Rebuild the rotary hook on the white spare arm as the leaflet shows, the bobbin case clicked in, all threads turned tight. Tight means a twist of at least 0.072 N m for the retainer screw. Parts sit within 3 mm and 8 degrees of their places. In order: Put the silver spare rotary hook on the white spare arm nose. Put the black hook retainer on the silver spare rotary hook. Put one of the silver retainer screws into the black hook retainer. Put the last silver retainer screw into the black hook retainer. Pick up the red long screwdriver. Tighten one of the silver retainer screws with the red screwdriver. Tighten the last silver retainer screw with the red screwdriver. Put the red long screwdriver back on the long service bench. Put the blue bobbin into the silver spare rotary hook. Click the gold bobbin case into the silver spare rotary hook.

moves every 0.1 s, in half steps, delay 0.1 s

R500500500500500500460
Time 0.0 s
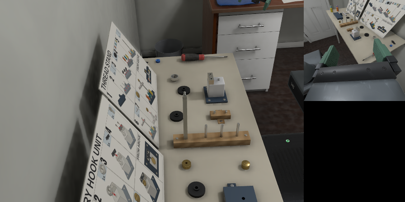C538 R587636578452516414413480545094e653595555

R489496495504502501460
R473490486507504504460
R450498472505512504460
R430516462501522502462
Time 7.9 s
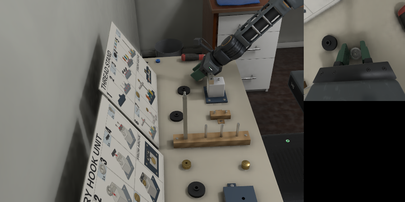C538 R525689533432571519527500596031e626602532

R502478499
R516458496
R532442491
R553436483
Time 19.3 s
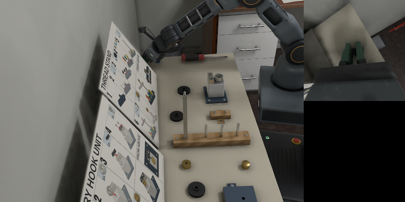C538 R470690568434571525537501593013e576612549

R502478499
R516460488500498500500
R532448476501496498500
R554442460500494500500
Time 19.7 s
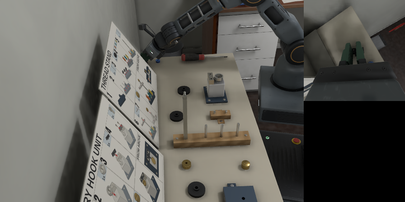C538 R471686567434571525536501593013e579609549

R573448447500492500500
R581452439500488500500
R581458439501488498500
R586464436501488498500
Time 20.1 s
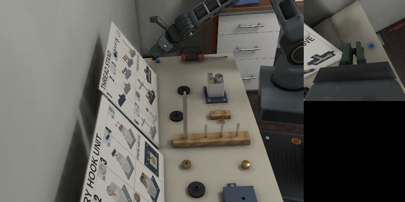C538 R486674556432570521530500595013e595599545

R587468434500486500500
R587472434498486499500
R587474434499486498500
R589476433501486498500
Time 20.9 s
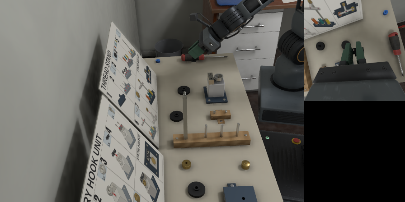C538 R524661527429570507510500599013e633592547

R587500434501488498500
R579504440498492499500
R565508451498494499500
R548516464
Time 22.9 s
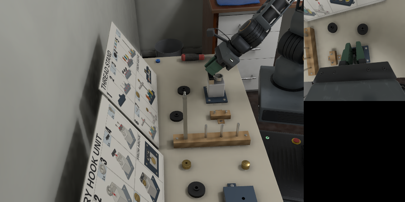C538 R534666506429571499499500600013e633592549

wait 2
R500502500
hold
R499504502
R499506502
R499510502
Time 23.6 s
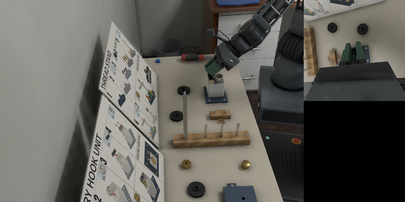C538 R534667506429570499499500600013e632592549

R500500500
hold
hold
hold
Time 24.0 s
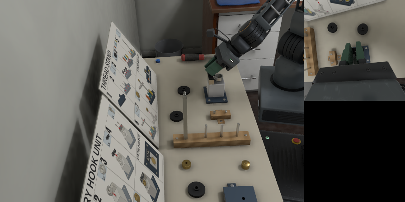C538 R534667506429571499499500600013e632592549

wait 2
R498500499
R496502501
R496502501
R499504498
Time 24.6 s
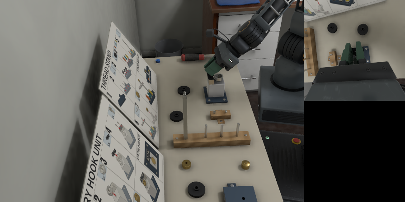C538 R534667506429571499499500600013e632592549

R503504497
R505504497
R506504500
R506502502
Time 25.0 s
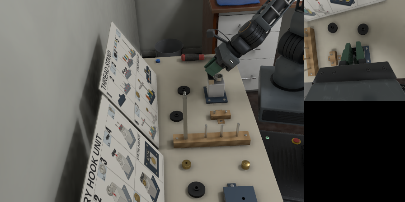C538 R534667506429570500499500600013e632592549

R503502505
R498502506
R497500503
R495502503
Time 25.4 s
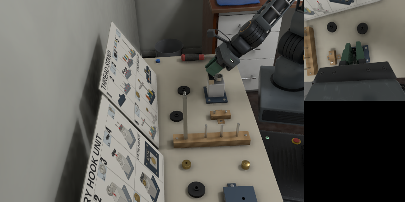C538 R535667506429571499499500600013e633592549

R494502500
R492502500
R492502498
R493502496
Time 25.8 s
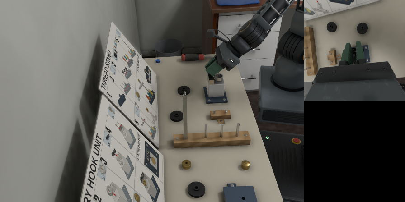C538 R535667506430571500499500600013e632592549

R495502494
R497502497
R498502499
hold
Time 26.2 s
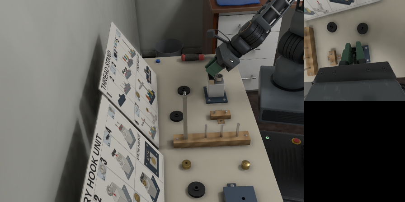C538 R535667506429571500499500600013e632592549

R499502502
R497502503
hold
hold
R496500499
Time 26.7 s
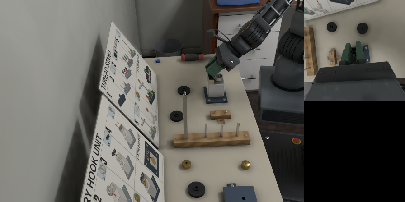C538 R535667506430571500499500600013e632592549

hold
hold
R500500500500500500500
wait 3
R498500499500500500510
R500500500500500500506
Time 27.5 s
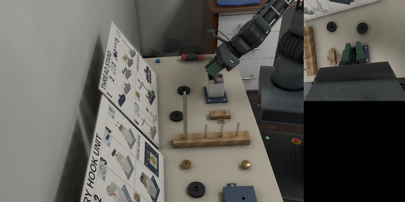C538 R535667506430571500499500600013e632592549

hold
hold
hold
hold
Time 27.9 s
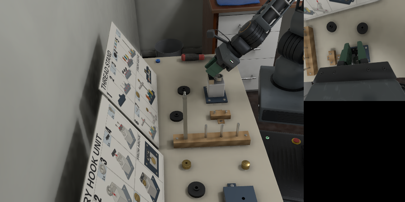C538 R535667506430571500499500600019e632592549

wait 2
R498492499
R496484499
R498476499
R501470498500500500504
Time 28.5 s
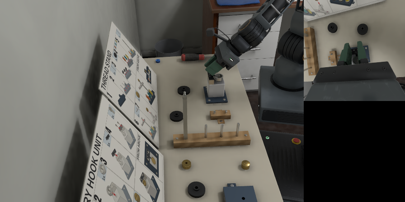C538 R534665506430571500499500600019e633592549

R508460481
R514458460499498498500
R523484432500498494500
R527522412501500490500
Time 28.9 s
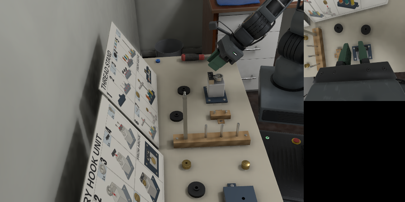C538 R536657500430572499499500600023e634593551

R527552410501500490500
R526568420499500489500
R521572437498500491500
R514568454500500494500
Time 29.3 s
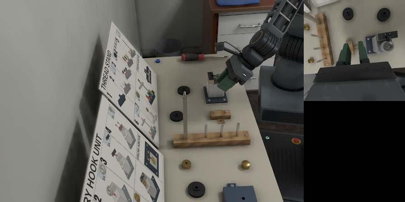C538 R542669481436577500499500600023e624592542

R509558469
R505544483499500498500
R504524495
hold
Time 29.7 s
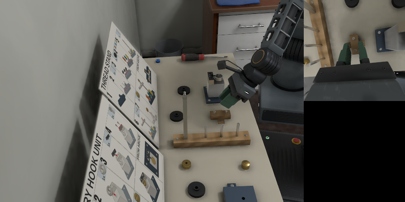C538 R544680476438579500499500600023e618594533

R500500500
hold
R496500499
R485504500
R471510500
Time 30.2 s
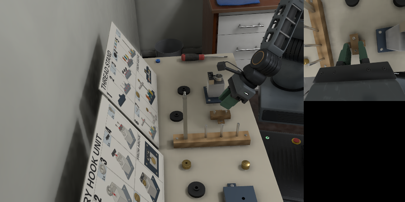C538 R543680475438579499499500600023e617594532

R463514499
R461516499
R468516496
R475516499
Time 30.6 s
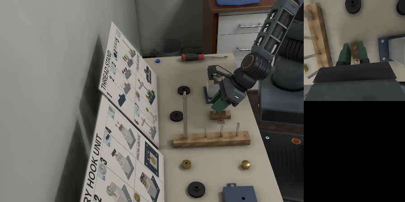C538 R535684475438579499499500600023e613595528

R485514500
R494512500
hold
hold
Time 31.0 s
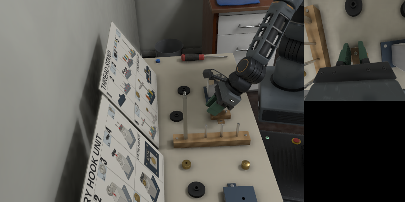C538 R532687475438579499499500600023e610597526

hold
R501502502
R501502502500500500477
R501502502
hold
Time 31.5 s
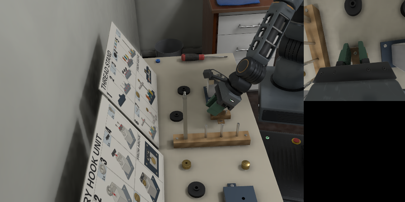C538 R533687475438579499499500600023e610597526

hold
hold
hold
hold
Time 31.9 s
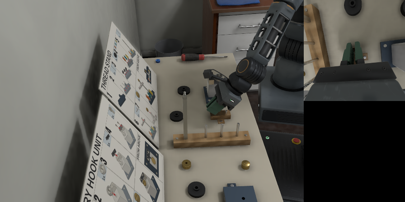C538 R533687475438579499499500600008e610597526

hold
R500490500
R501478502500502500500
R503458518500516500500
R507444533500536500500
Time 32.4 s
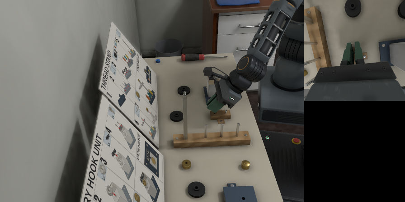C538 R533684476438579501501500600008e611596527

R510440549500558500500
R513444560501572498500
R514450565501578498500
R516456565501578498500
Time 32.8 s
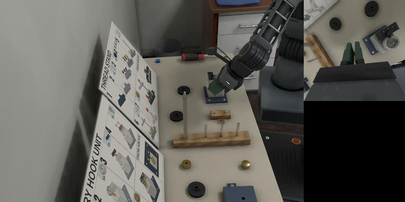C538 R535671487445579527545501590008e614595531

R515460561500572500500
R514464557500560500500
R511478545502542499500
R509492534502526499500
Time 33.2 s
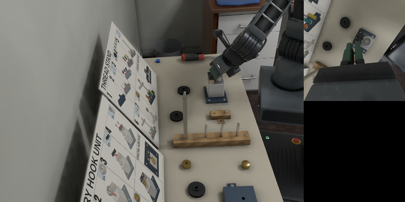C538 R539663500464579549581501558008e614595532

R505498518500512500500
R502498507500504500500
R500500500
hold
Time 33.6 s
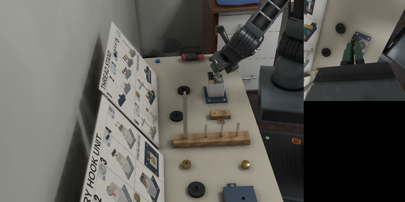C538 R540662503468579553586500551008e614595532

R499500502
R492500514
R483502528
R481504536
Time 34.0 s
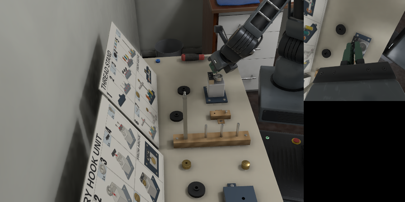C538 R538662505468579553586500551008e614594533

R481504536
R484510531
R489514522
R495516511
